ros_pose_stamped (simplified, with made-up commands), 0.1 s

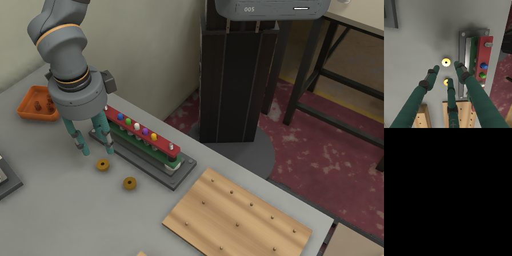R 448 -394 94, -1 1 -100, -100 -3 1, 47. Base. Camera 940 -192 737, -64 2 -77, 3 100 0
pose: {position: {x: 0.4483, y: -0.3943, z: 0.0940}, orientation: {x: -0.719, y: 0.695, z: 0.007, w: 0.002}}
gripper: {position: 0.0468}
base: {forward: 0.0000, left: 0.0000, turn_left: 0.000}

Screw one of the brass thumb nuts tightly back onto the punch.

pose: {position: {x: 0.4509, y: -0.3986, z: 0.0593}, orientation: {x: -0.785, y: 0.619, z: 0.001, w: 0.001}}
base: {forward: 0.0001, left: 0.0001, turn_left: 0.000}
